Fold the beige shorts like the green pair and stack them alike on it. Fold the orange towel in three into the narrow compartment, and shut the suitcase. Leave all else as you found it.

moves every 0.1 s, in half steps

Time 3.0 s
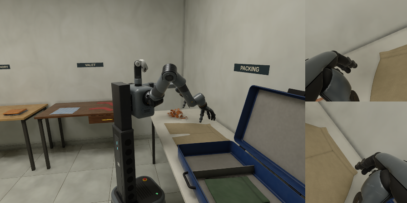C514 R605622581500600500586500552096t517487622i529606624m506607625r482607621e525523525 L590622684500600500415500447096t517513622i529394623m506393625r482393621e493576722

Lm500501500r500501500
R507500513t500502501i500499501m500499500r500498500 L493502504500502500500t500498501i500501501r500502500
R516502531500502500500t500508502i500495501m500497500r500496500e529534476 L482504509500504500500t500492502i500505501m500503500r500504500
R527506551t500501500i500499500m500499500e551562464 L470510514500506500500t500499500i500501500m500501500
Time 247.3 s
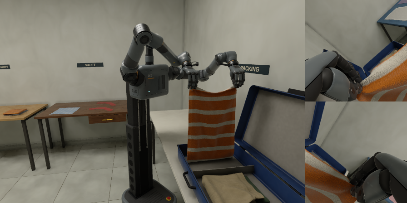C514 R561545517501599485516485402000t516543622i524557625m506558626r487549621e485469502 L631544524503599486495514599000t519454621i525440625m506442626r487449621e610539634

R505542462502500501500e501514481 L505544464502500500500
R505544462502500501500 L505544462
R503544462502500501500 L505544462502500500500
R502546460504500501500 L505544462504500499500
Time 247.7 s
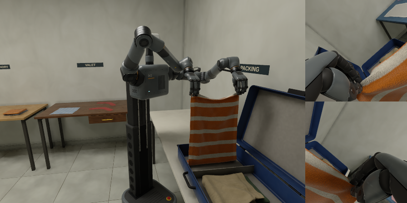C514 R562554509499599487516487402000t516543622i524557625m506558626r487549621e486472498 L633554516503599488495512599000t519454621i525440625m506442626r487449621e611544627

R504546458 L504546460
R504544458502500500500 L504544458501500498500
R504544458502500500500 L504544458501500498500
R504542458502500501500 L504542460504500499500
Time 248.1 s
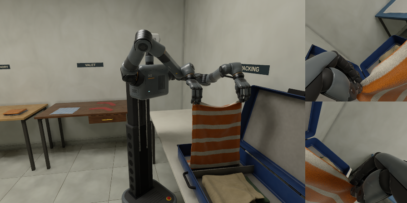C514 R563564499499599489516489402000t516543622i524557625m506558626r487549621e487478493 L633564507504599490495510599000t519454621i525440625m506442626r487449621e611548620

R504542460502500501500e502518485 L504542460
R504540460502500501500 L504540460502500500500
R505540462504500501500 L503540462502500500500
R505536462 L503536464503500497500
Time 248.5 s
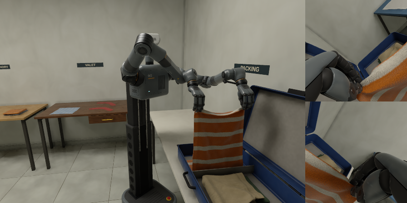C514 R564573491497600491516492402000t516543622i524557625m506558626r487549621e487482489 L634573498504600493495508600000t519454621i525440625m506442626r487449621e610551611

R501534465502500500500 L504534466
R502530468502500501500 L504530468502500500500
R501526471502500501500 L503528472502500500500
R503522479502500501500 L503522479504500499500
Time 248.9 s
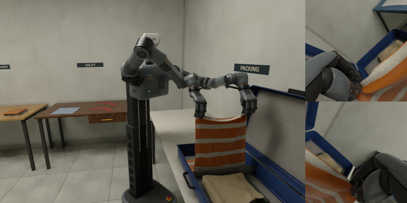C514 R565579484496600493516494402000t516543622i524557625m506558626r487549621e487487486 L635580492505600495496505600000t519455621i525440625m506442626r487449621e609553604

R502516483 L502516483
R501512489502500501500 L499510488502500500500
R500506494504500501500 L500506494
L500500498501500498500
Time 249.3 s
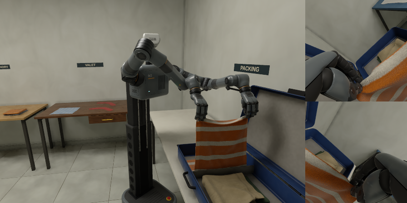C514 R565582482496600495516496401000t516543622i524557625m506558625r487549621e488489485 L635582489505600496495504600000t519455621i525440625m506442626r487449621e608553600

hold
hold
hold
hold
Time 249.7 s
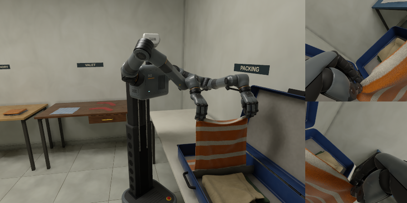C514 R565582482496600495516496401000t516543622i524557625m506558625r487549621e487489485 L635582490506600497496504600000t519455621i525440625m506442626r487449621e608553600

hold
L500500500
hold
hold
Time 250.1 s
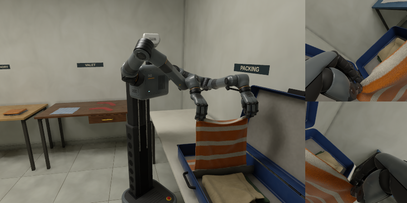C514 R565582482496600495516496401000t516543622i524557625m506558625r487549621e487489485 L635582489506600497496504600000t519455621i525440625m506442626r487449621e608553600

hold
hold
hold
hold
hold
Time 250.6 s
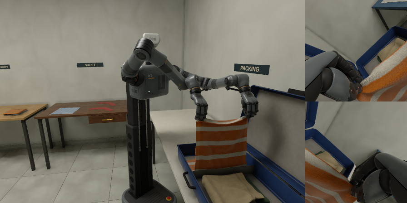C514 R565582482496600495516496401000t516543622i524557625m506558625r487549621e487489485 L635582489506600497496504600000t519455621i525440625m506442626r487449621e608553600

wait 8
R499502504 L501500504
R500502508500500502500 L501502510
R500504515e513496509 L500504516501500498500
R499508521500500502500 L499508521
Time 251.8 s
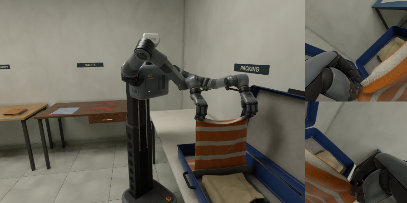C514 R565582483495600496516496401000t516543622i524557625m506558625r487549621e489489485 L635582491507600497495503600000t519455621i525440625m506442626r487449621e609553602

R498514525 L496514526
R497518528500500502500 L494518526
R497524530 L495524530501500498500
R498528532500500502500 L496528532
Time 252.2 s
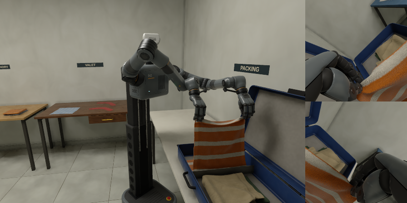C514 R565586489494600496516497401000t516543622i524557625m506558625r487549621e492490487 L635586497508600497495503600000t519455621i525440625m506442626r487449621e609555608

R496534534 L494534534
R495536536500500502500 L497534536502500500500
R495538538500500502500 L495538538
R495540538500500502500e533518516 L493540539501500498500
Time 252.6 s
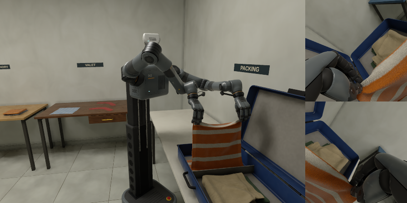C514 R564594497492600496516497401000t516543622i524557625m506558625r487549621e498494488 L634594505509600498495502600000t519455621i525440625m506442626r487449621e608558616

R496542540500500502500 L493542539e494506543
R496542540500500502500 L494542543501500498500
R496544540500500502500 L494544543
R494544541500500502500 L494544541
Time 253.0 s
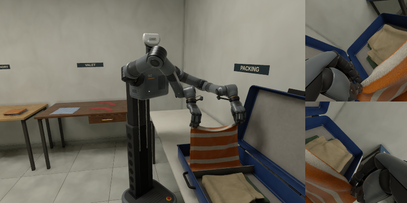C514 R563603505491599496516498401000t516543622i524557625m506558625r487549621e505499491 L633603513511599499495502600000t519455621i525440625m506442626r487449621e606559625

R494544543500500502500 L494544541
R496544542500500502500 L494544541501500498500
R496542540 L494542541
R495540538500500502500 L496540540501500498500
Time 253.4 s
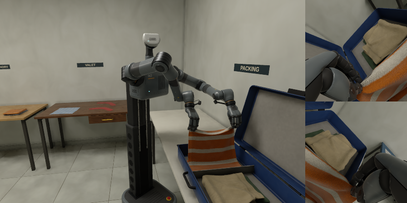C514 R562613514489599496516498401000t516543622i524557625m506558625r487549621e512507495 L632613522512599499495501600000t519455621i525440625m506442626r487449621e603561634

R495540538e529530526 L495540538
R495540538500500502500e527532524 L495538536
R494538534e517542510 L496538534501500498500
R496536532502500501500e511558501 L496536532
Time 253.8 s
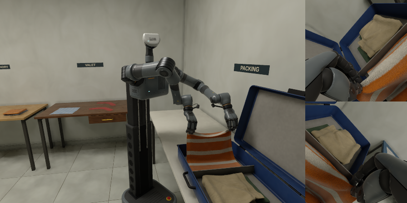C514 R561621522488599496516498401000t516543622i524557625m506558626r487549621e517514499 L632621530514599500495501600000t519455621i525440625m506442626r487449621e601561640

R495536530e505562497 L493536531
R497532528500500502500e503560497 L494532526501502498500
R498526525e505550503 L496526524
R499522519500500502500e500538502 L497522519
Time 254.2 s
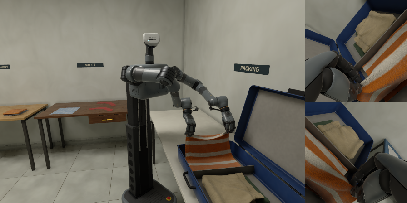C514 R561628528486599497516499401000t516543622i524557625m506558626r487549621e518526499 L631628536515599501495500600000t519455621i525440625m506442626r487449621e598562644

R497516513e498532499 L500516515
R500510508e498528499 L500510508501500498500
R499506504
hold
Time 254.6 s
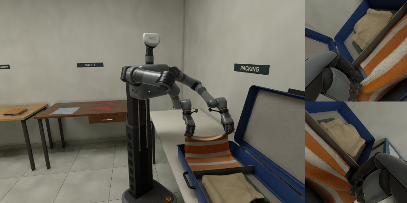C514 R560631530485599497516499401000t516543622i524557625m506558626r487549621e518532499 L631631538516599501495500600000t519455621i525440625m506442626r487449621e597562646

hold
hold
hold
R500500500500500502500
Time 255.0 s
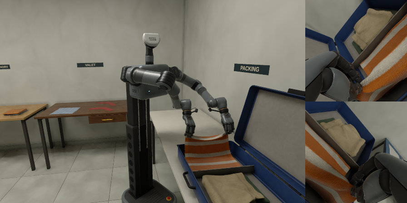C514 R560631531485599497516499401000t516543622i524557625m506558626r487549621e518532499 L631631538516599501495500600000t519455621i525440625m506442626r487449621e598562646

hold
hold
hold
R498500500 L498500500
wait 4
R500502494 L500502494
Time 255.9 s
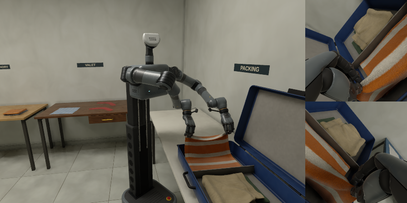C514 R560631531485599497516500401000t516543622i524557625m506558626r487549621e518532499 L631631538516599501495500600000t519455621i525440625m506442626r487449621e597562646

R501504487498500500500 L501504487498500499500
R501508481499500502500 L501506481
R502510477 L502512477500500498500
R503516470e488518486 L503516472
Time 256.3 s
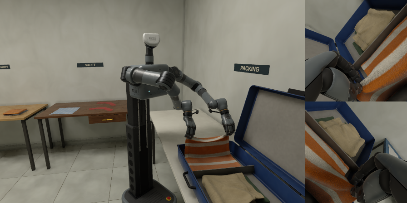C514 R561632527484599497516499401000t516543622i524557625m506558626r487549621e517532498 L631632535517599500495501600000t519455621i525440625m506442626r487449621e597565643

R504520468499500502500e483528482 L504520468499500496500
R503526464e486530487 L504526466
R503530464e489522490 L503532464
R505534464498500500500e485526489 L505534464499500496500
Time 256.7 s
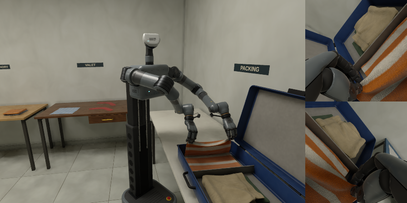C514 R561638519482598496515499401000t516543622i524557625m506558626r487549621e514538495 L632638527518598500495501600000t519455621i525440625m506442626r487449621e597571635

R505538462499498502500e481540488 L503538462
R504540460 L504538460
R504542460498500500500 L504540460500500498500
R505542462498500500500e487534499 L505542462499500496500
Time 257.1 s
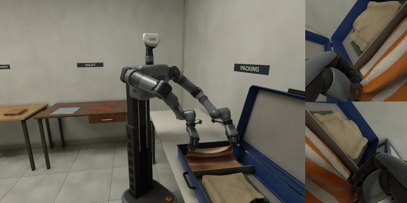C514 R562646511481598495516498401000t516543622i524557625m506558626r487549621e511545493 L633646519520598500495501600000t519454621i525440625m506442626r487449621e595577625

R505540464e480540495 L503542464
R503538462498500500500e483536498 L505538464498500499500
R503538462e490526502 L505538462
R503538464 L503538464
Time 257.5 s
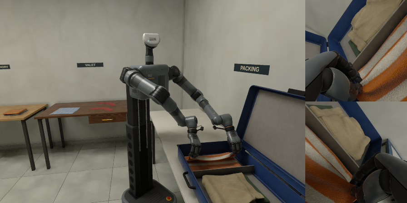C514 R563655503480598494516497401000t516543622i524557625m506558626r487549621e508552493 L634655511521598499495502600000t519454621i525440625m506442626r487449621e593580615

R504534466 L504534466
R505530470e488528503 L504532468
R503530472e482534503 L503530470498500499500
R504526474e487528505 L502526475
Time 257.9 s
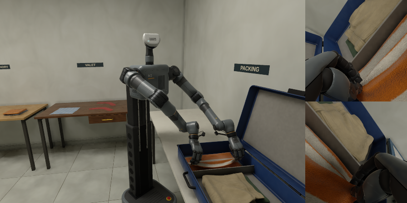C514 R564662496480598494516497401000t516543622i524557625m506558626r487549621e506558494 L634663504521598499495503600000t519454621i525440625m506442626r487449621e591582604

R502522477 L503520479
R502516483498500499500 L502516483
R501512489 L501512489
R501506496 L500506494
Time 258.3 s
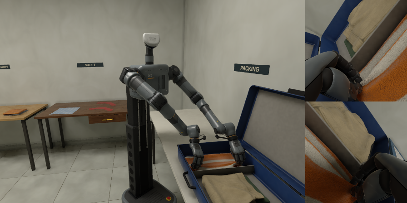C514 R565666492480598493516496401000t516543622i524557625m506558626r487549621e505561496 L635666500522598498495503600000t519454621i525440625m506442626r487449621e589582598

hold
hold
hold
R500500498 L500502500499502502500
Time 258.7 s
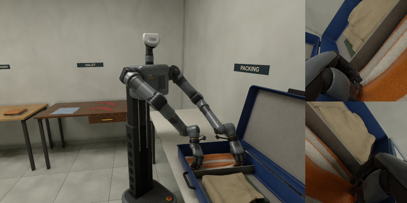C514 R565666492480598493516496401000t516543622i524557625m506558626r487549621e505561496 L635666499522598498495503600000t519454621i525440625m506442626r487449621e589582597

R498504499497498497500 L502506500497502503500
R498504499497498495500 L504506499495500503500
R498502499497500495500 L502506500495500505500
R500502498497500495500 L500504500495502505500
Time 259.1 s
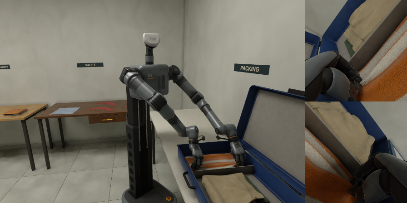C514 R564667491484598490517493402000t516543622i524557625m506558626r487549621e504562495 L635668499518598494496506600000t519454621i525440625m506442626r487449621e589581596

R498504500497498495500 L502504500495502503500
R498502500497498497500 L502504500497500503500
R498502500 L500504500499500502500m500513493
hold
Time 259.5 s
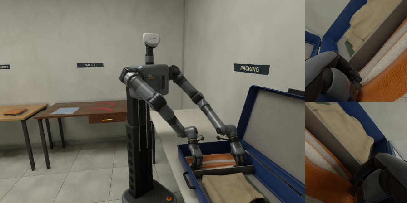C514 R564668491486598488517491402000t516543622i524557625m506558626r487549621e504562495 L635669499516598492496509600000t519454621i525440625m506442626r487449621e589581595

L500504500
R500502500 Li498524489
L500504500
hold
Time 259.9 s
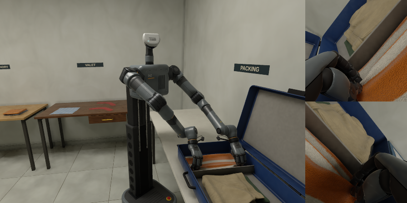C514 R564668491486598489517491402000t516543622i524557625m506558626r487549621e504563496 L635670499516598492496509600000t519454621i525440625m506442626r487449621e589580594

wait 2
L500500500
R498502500 L500502500
L500504500
L502504500
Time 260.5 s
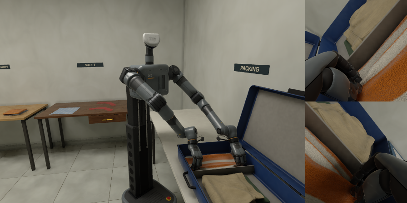C514 R564668491486598489517491402000t516543622i524557625m506558626r487549621e504563496 L635670499516598492496509600000t519454621i525440625m506442626r487449621e589580594

hold
R500502498 L500502500
L500504500
hold
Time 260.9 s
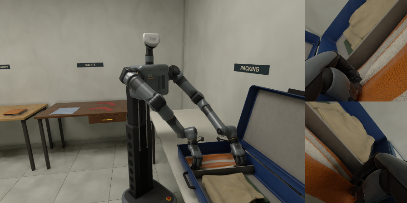C514 R564669491486598489517491402000t516543622i524557625m506558626r487549621e504563496 L636671499516598492496509600000t519454621i525440625m506442626r487449621e589580593

hold
R500502500
hold
R500502500 L500502500
hold
L500502500
hold
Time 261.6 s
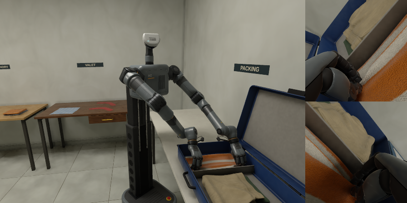C514 R564669491486598489517491402000t516543622i524557625m506558626r487549621e504563496 L636671499517598492496509600000t519454621i525440625m506442626r487449621e589580593

hold
R500504500
R500506500e492514502 L500502500
R500508500e488520503 L500504500
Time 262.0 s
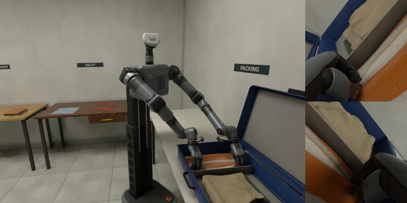C514 R564670491486598489517491402000t516543622i524557625m506558626r487549621e503564496 L636671499516598492496509600000t519454621i525440625m506442626r487449621e589580593

R500506500t506529484e490516502 Li498524490
R500506500t505522490i499483493m500489495r500502500 Lt501481491i498519493m500510495r500498500
Rt502505498i499493497m500496497r499506500 Lt499498499i499509497m500503497r499494500
R502502500t501492502i500502500m500502499r499508500 Lt498511503i500500499m500498499r499492500
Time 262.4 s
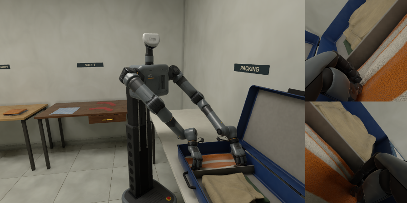C514 R564671491486598488517491402000t515542622i524558625m506558625r487553621e502567497 L636671499517598492496509600000t519456621i525440626m506442625r487446621e589580592

R501500498i500501500m500500499r499507500 L502502500i500501499m500499499
R501500496t502486502i501506499m500505499r499509500 L501502498t498516503i500497499m500495499r499492500
R500500494t501491501i500503500m500502500r500504500 L500500494i500498500m500497500r500496500
R500500494t501487500i501507500m500507500r499508500 L500500494t499516501i501493500m500493500r499493500
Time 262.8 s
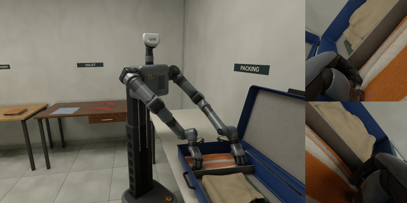C514 R564671490486598489517491402015t517530624i525562625m506562624r486561621e502567497 L636671498516598492496509600014t517469624i525438625m506438624r486438621e589580591

R500500494t501493500i500502500m500502500r500503500 L500502494t499510500i500498500m500498500r500498500
R500500494t501488500i501507500m500507500r499508500 L501502496t499514500i501493500m500494500r499493500
R500500494t500491500 L500500494m500495500
R502500491i500504500m500506500 L502500491t500509500m500493500
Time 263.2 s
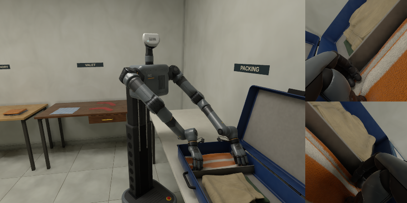C514 R564671489486598488517491402030t518520623i525569625m506565624r485569621e501566496 L636671497517598492496509600030t516480623i525432625m506435624r485431621e588580590

R501500489m500506501r500501500 L501500489m500493501
Rt499499500m500506501 L501502489t501503500m500493501
R501502487500502500500t499500500m500504501r500498500 L499502488t501496500i500502500m500499501r500505500
R501500487t500508499i500497499m500500501r501493500 L499500488t501488499i500505499m500502500r501507500
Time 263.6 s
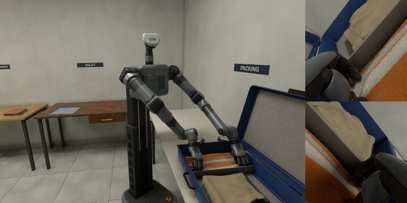C514 R564670489486598488517491402032t517519623i526569625m506567624r486568621e501566496 L636671497517598492496509600032t517481623i525432625m506433624r486433621e588579589

R500496492t500514498i500494499m500498500 L498496490t502481497i499508498m500504499
R500488494t501519496i499491498m500496499 L497490495t502480496i499508498m500504499
R502480500t500500501i500503501m500504501r500505500 L496480499t500503501i500496501m500494501r499494500
R501468506m500506501 L497466505m500492502
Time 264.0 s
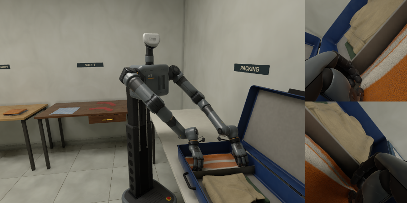C514 R564667487486598488516491402018t517531622i525565624m506566624r486565621e501565494 L635668495516598492496508600016t518467622i525436624m506434624r486434621e589580591

R503456512m500505501 L497454511m500494501
R504446517 L494446516
R504440517e503462479 L492440518i500499500
R505440521e506460482 L493438520m500501500
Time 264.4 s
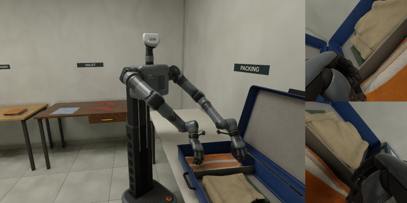C514 R565655491486598488517491402028t517525624i526569625m506569625r485569621e501559490 L634656499517598492496509600028t517476623i525431625m506430625r485431621e593579602

R503442520 L491442521
R501452518 L492452517
R502464514500500500500 L493464514
R501482510 L496480507
